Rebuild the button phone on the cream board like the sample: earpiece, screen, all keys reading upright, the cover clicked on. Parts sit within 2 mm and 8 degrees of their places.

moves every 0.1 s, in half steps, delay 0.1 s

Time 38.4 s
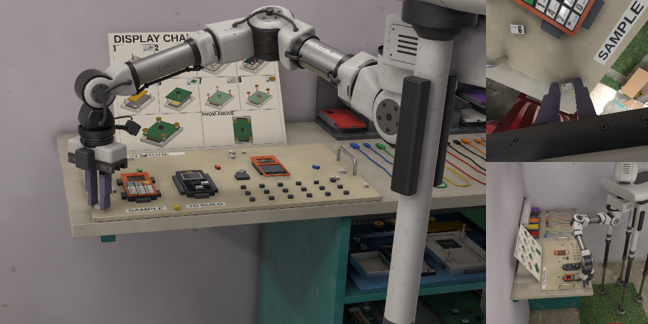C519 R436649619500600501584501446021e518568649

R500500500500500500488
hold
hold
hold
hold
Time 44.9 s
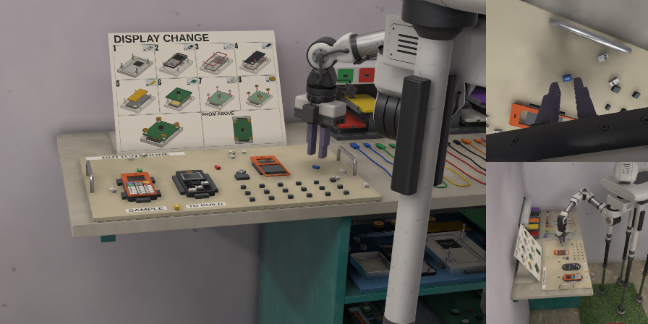C519 R549644687500600501573500432021e628560651

R500526498
R500520500
R500512500
R498506500
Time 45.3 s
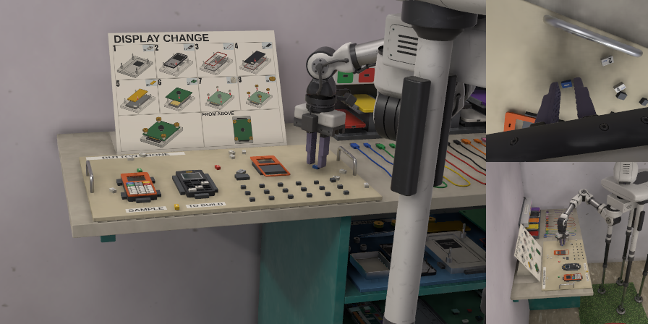C519 R549649687500600500572500431021e628563652

hold
hold
R500500500500500500488
hold
hold
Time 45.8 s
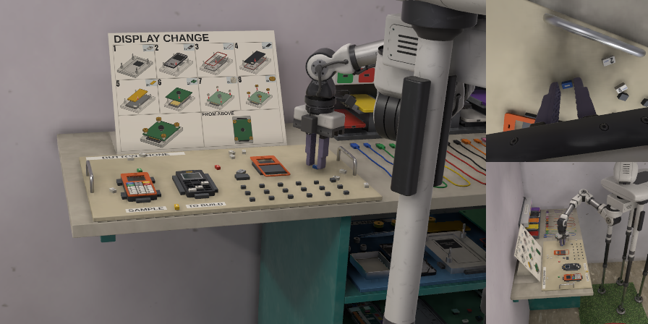C519 R549650687500600501572500431021e628563653

hold
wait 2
R500490500
R498478498
R480472492502492498500
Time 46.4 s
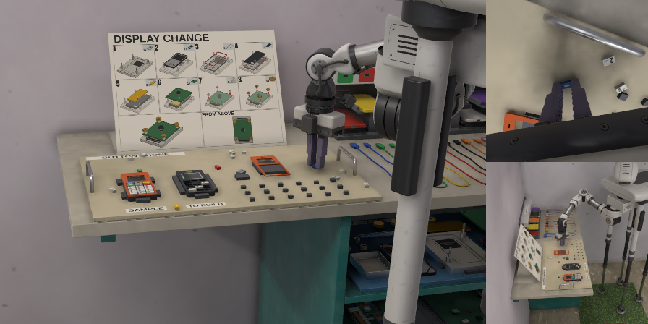C519 R548649687500600501572500431014e628563653

R456472479500482498500
R424478464500468500500
R401486453500458500500
R385494444500452500500
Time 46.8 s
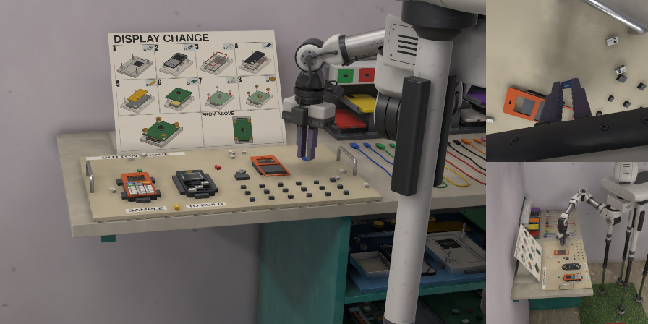C519 R540643683501600501580500441014e622560655

R377498440500448500500
R374500441498448502500
R374500441498448502500
R375500440500448500500e380522532
